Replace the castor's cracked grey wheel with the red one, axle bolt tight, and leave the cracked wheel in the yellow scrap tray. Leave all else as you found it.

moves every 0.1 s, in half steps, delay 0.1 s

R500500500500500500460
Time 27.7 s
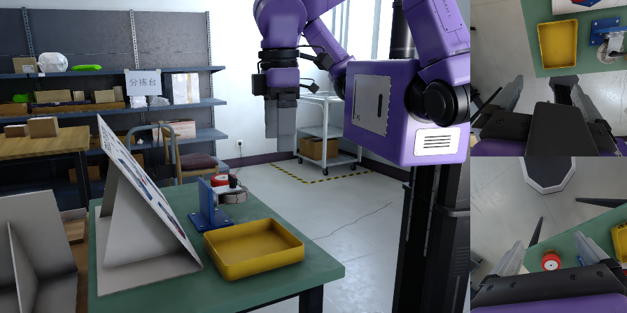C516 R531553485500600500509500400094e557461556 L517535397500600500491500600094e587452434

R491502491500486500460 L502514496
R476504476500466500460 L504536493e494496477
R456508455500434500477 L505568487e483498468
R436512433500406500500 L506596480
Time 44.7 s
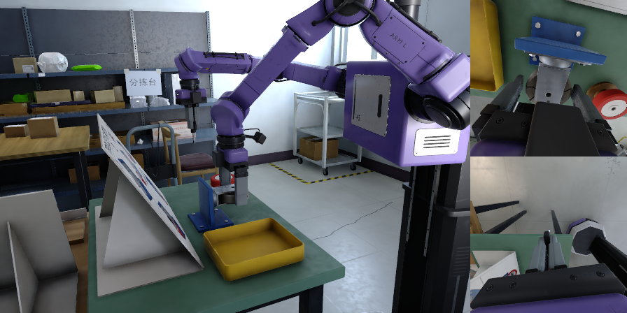C516 R461553535500600500584500555009e535503573 L494582448500600500463500593092e555472428

hold
hold
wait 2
L519500507
L539500516
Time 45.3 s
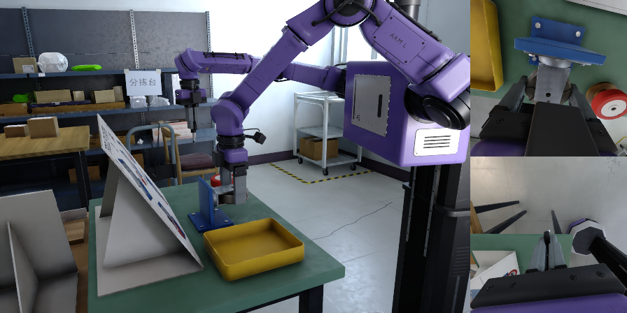C516 R461553534500600500584500555009e535503573 L494582448500600500463500593079e555472428

L562500523
L574500523e532468503
L577500504e532466483
L571500476
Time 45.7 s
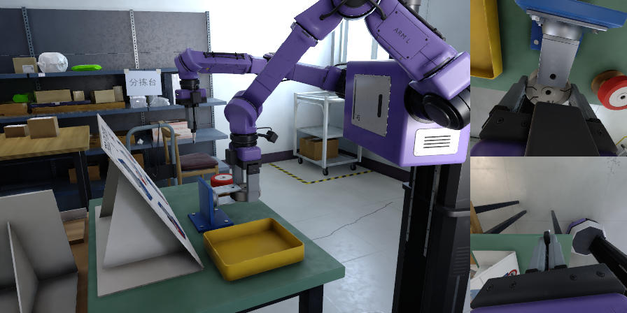C516 R461553535500600500584500555009e535503573 L504582451499600500463500593079e559468430

L560498441
L548498412
L529498389
L508498376
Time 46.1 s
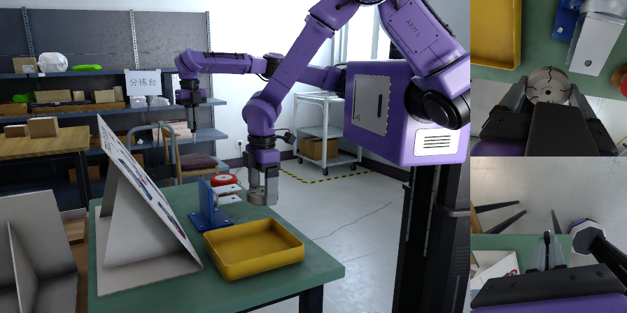C516 R461553535500600500584500555009e535503573 L513582442500600500463500593079e564463424

L484498370
L466498370
L453498374
L450498379
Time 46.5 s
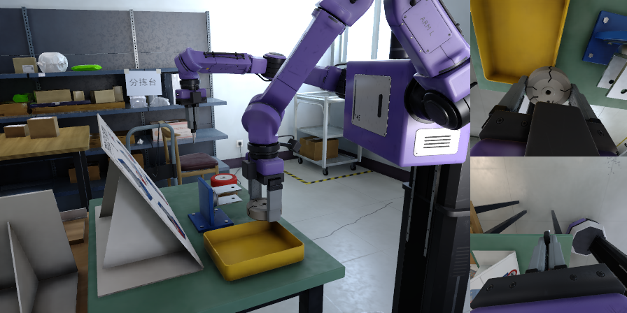C516 R461553534500600500584500555009e535503573 L510581418500600500463500593079e564463408

L456498398
L466498422
L479498453
L490498477499498502500
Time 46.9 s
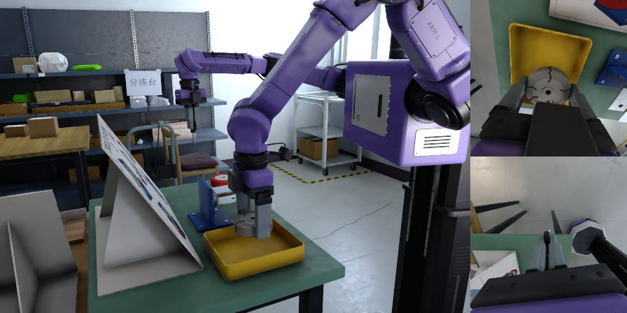C516 R461553534500600500584500555009e535503573 L504581404500600500463500593079e562465401

hold
L500498500
L502498501500500500500
hold
L502508501
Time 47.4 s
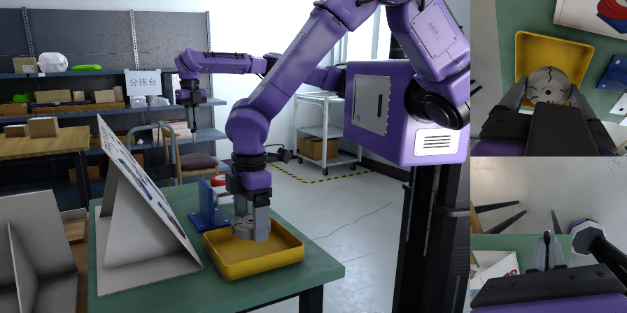C516 R461553535500600500584500555009e535503573 L503581403500600500462500592079e562466400

L501522503
L501540503
L502554501
L503556499
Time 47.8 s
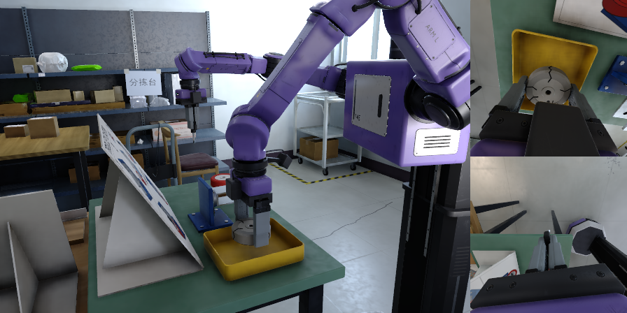C516 R461553534500600500584500555009e535503573 L504585403500600500462500592079e560467400

L503546499
L502530501500500500510
hold
L500506500
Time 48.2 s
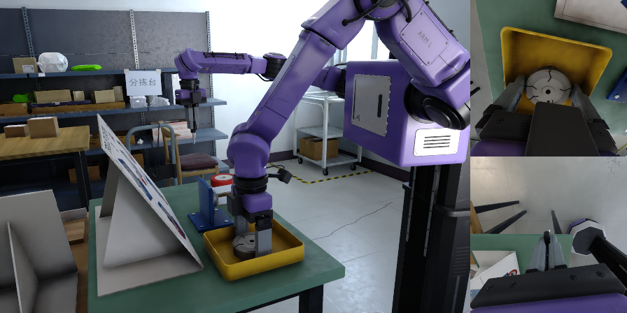C516 R461553534500600500584500555009e535503573 L504593403500600500462500593089e556472400

L500502500e500502491
hold
hold
hold
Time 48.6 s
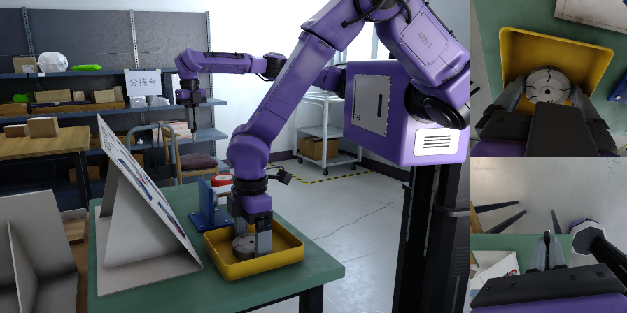C516 R461553534500600500584500555009e535503573 L504593403500600500462500592089e556472400

hold
L500476500
L500450500
L499412502
L499386511500500500505
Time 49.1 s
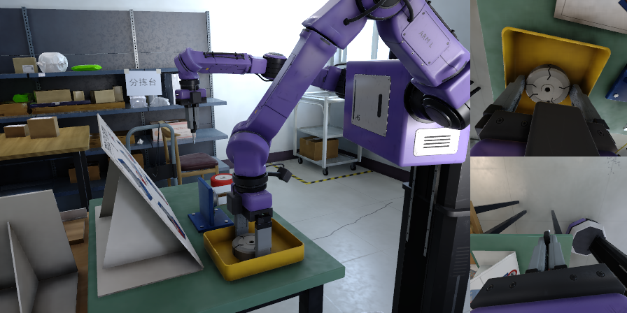C516 R461553534500600500584500555009e535503573 L504590403500600500462500593089e557471399

L494376533
L489384560
L481414592
L476446616
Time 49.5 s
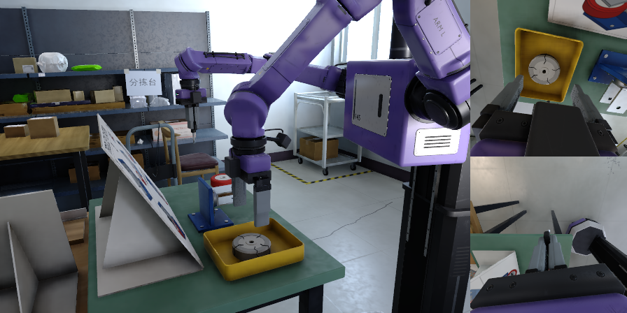C516 R461552534500600500584500555009e535503573 L503572407500600500462500593094e566462402

L472474632
L473490639
L472498641
L474500642
